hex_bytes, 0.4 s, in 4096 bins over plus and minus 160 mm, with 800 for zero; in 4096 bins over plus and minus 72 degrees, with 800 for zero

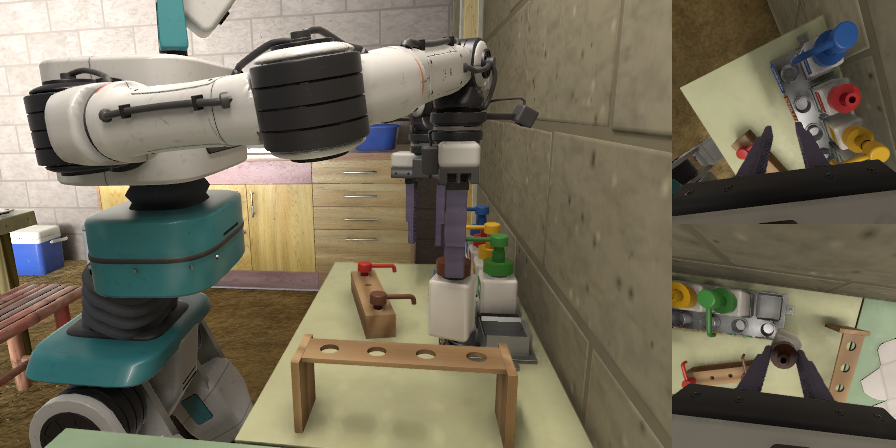R 155 209 640, -1 100 0, -19 0 -98, 46. L 168 248 919, -1 100 0, 90 1 -43, 42. Base. Camera 359, -1 23 97, 100 3 0

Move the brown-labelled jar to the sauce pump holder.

A246A67A97F77F876CB486CE57489881280829BAB4800800800
